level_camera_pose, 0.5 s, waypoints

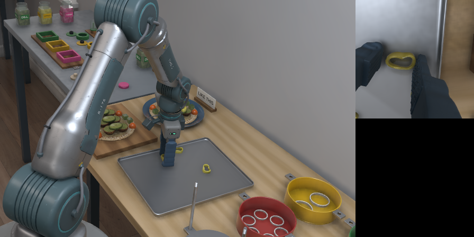R 37 851 1194, -2 100 9, -20 -10 98, 42. Base. Camera 868, 5 52 85, 100 -9 0
R509713548498600509480490598042 B500500500

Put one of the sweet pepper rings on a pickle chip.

R509713548498600509480490598034
